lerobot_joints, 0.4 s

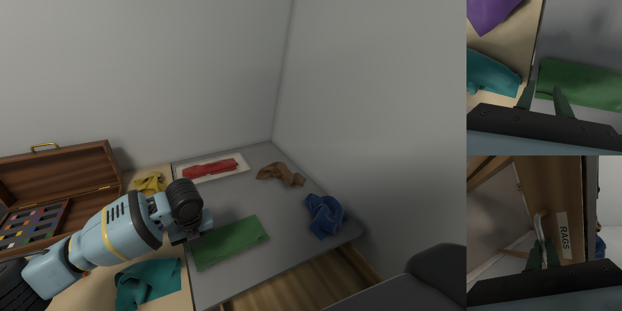R joints -49 -10 15 115 -53 28 -40, 116 -283 730, 88 6 -46, 46 4 89, 10. L joints 81 13 -77 95 63 -99 82, 431 7 876, 0 1 -100, 9 -100 -1, 36. Torso joints 465. Base. Head -17 37. Camera 159 -25 1397, 76 -24 -60, -30 -96 0
{"right_j1.pos": -49.3, "right_j2.pos": -10.4, "right_j3.pos": 15.5, "right_j4.pos": 114.9, "right_j5.pos": -52.5, "right_j6.pos": 27.8, "right_j7.pos": -40.3, "right_grip.pos": 9, "left_j1.pos": 80.7, "left_j2.pos": 12.8, "left_j3.pos": -76.5, "left_j4.pos": 95.2, "left_j5.pos": 62.9, "left_j6.pos": -98.8, "left_j7.pos": 82.4, "left_grip.pos": 32, "t1.pos": 464.8, "forward.pos": 0.0, "left.pos": 0.0, "turn_left.pos": 0.0, "pan.pos": -17.2, "tilt.pos": 37.2}

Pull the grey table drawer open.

{"right_j1.pos": -49.3, "right_j2.pos": -10.6, "right_j3.pos": 15.6, "right_j4.pos": 114.8, "right_j5.pos": -52.5, "right_j6.pos": 28.0, "right_j7.pos": -40.5, "right_grip.pos": 32, "left_j1.pos": 80.8, "left_j2.pos": 12.8, "left_j3.pos": -76.5, "left_j4.pos": 95.2, "left_j5.pos": 62.9, "left_j6.pos": -98.8, "left_j7.pos": 82.4, "left_grip.pos": 32, "t1.pos": 464.7, "forward.pos": 0.1, "left.pos": -0.1, "turn_left.pos": 0.0, "pan.pos": -17.2, "tilt.pos": 37.2}
